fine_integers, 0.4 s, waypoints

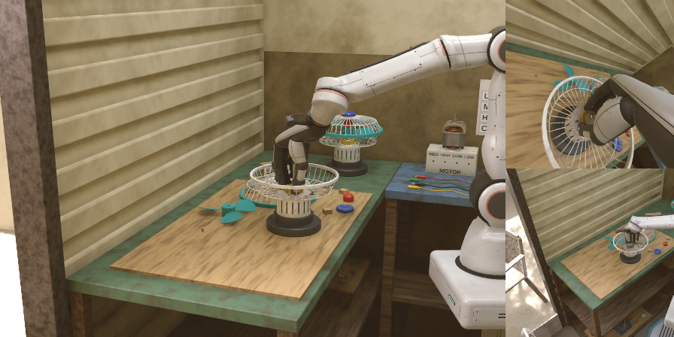R 551 -170 983, 2 0 -100, 50 -86 1, 36, tips 26 37 176, 30 91 177, 6 97 178, -18 90 173, -40 93 155. Camera 664 1515 1490, -1 -96 -26, -100 1 0
55135,-17021,98259,30235,8164,290,3598,2618,3678,17554,2994,9073,17741,551,9739,17783,-1771,8985,17263,-3956,9301,15514

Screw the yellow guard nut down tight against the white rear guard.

55137,-16996,98296,30244,8175,285,4212,2567,3275,17561,2980,9409,17762,550,10090,17802,-1771,9294,17263,-3956,9709,15514
